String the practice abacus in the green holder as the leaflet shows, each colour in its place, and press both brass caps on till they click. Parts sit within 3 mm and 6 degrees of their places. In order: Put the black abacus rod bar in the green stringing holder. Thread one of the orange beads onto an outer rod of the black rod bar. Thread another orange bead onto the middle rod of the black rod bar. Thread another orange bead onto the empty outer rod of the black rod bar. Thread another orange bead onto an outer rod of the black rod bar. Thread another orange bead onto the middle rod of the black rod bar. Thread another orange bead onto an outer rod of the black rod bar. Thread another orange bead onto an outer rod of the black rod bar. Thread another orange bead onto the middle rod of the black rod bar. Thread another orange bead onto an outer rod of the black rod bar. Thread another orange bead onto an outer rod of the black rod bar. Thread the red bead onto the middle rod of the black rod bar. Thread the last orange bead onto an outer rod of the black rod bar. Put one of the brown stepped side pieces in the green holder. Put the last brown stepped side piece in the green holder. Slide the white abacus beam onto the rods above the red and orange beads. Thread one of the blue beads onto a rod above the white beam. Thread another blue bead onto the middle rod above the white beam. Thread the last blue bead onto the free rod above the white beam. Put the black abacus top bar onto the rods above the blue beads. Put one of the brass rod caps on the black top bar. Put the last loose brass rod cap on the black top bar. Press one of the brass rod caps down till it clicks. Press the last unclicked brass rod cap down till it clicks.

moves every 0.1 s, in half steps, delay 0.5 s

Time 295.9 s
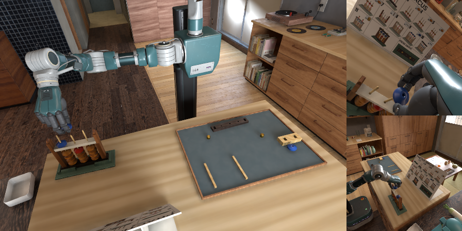C539 R403609372500600500522500402029t515524625i524567626m507568626r490541564l478540558e404594469

R501520504
R501528502
R502538501
R502540501
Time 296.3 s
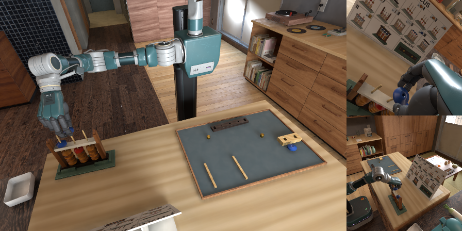C539 R403613372500600500522500402029t515524625i524567626m507568626r490541564l478540558e404594471

R503534503
R501520504
hold
hold
